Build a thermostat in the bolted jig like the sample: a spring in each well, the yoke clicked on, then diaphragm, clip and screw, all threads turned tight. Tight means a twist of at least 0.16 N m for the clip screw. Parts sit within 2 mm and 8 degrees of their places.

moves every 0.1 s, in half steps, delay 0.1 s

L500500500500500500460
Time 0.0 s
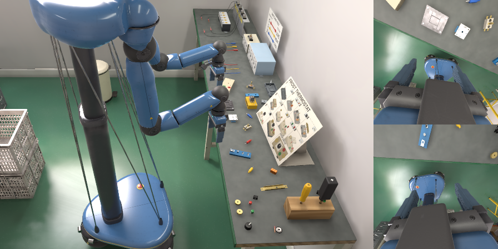C542 R547763532500600500528500404094e475728507 L555763634500600500529500404094e478718617

L496504494500496500460
L489510484500490500460
L479524465500480500500
L468542445500470500460
L457554430500460500468
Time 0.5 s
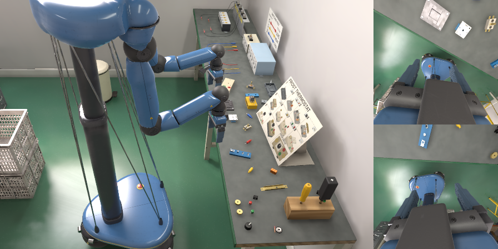C542 R547764532500600500528500404094e475728507 L551768628500600500540500408071e475720615

L451560420500454500500
L449560422500454500500
L453554430500456500500
L464542443498466500500
L477528463498478500500
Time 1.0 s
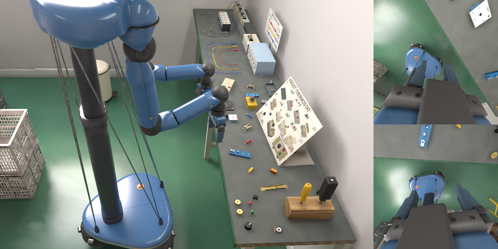C542 R547764532500600500528500404094e475728507 L538783608500600501573501432046e460725609

L489514480500488500500
hold
L500500500
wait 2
B501500499
B505501497
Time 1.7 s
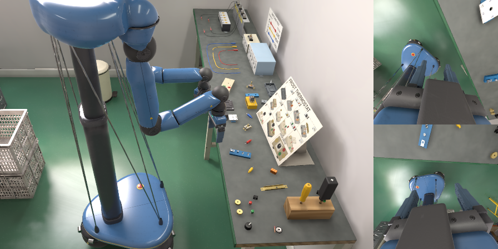C542 R547764532500600500528500404094e475728507 L536786604500600500578501438046e457726608

B511501494
B516502491
B520503489
B524503486
B528503484
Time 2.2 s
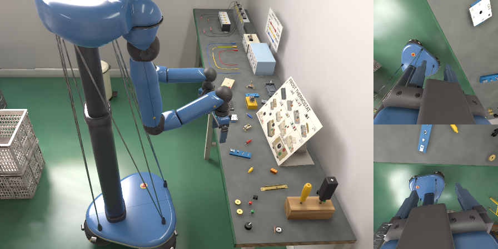C542 R552763531500600500526500403094e479728509 L543786604500600500576500435046e464726610

B531504482
B534504481
B536504479
B537504479
B537504479
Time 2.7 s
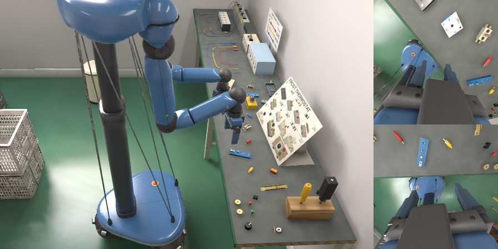C542 R567763530500600500519500402094e493728513 L564786603500600500572500430046e485726614

B536504479
B535504479
B533504480
B531504482
B528503484
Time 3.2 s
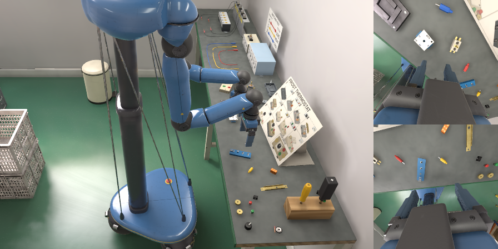C542 R584764527500600500511500401094e508728515 L586786600500600500566501425046e508726617

B525503486
B521503488
B516502491
B511501494
B506501496
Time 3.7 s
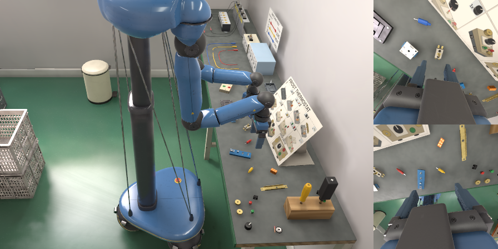C542 R595764524500600500506500400094e518728517 L601786597499600500562501421046e524726618

hold
hold
hold
hold
hold
